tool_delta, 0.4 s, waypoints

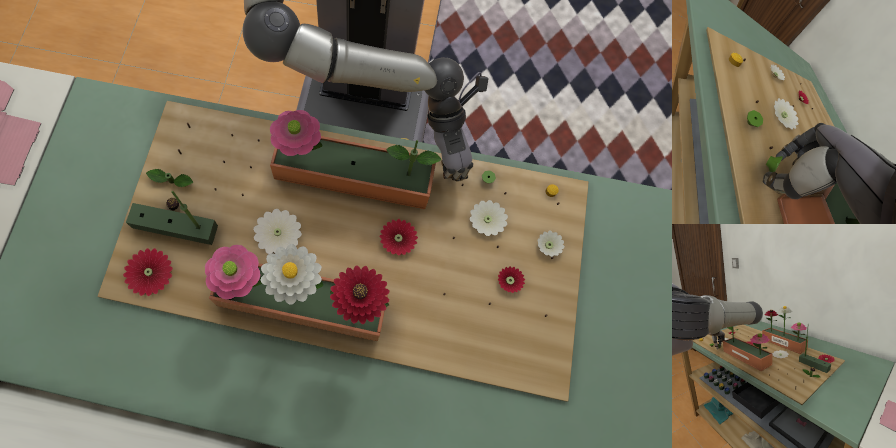R 210 1046 467, 0 100 0, 32 0 -95, 10, tips 13 23 105, 13 55 105, 5 37 56, -8 35 50. Base. Camera 1859, -1 95 32, 100 1 0

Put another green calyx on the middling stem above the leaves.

R500500477500500500490t500506499i500495499m500500501r500500500 B500500500
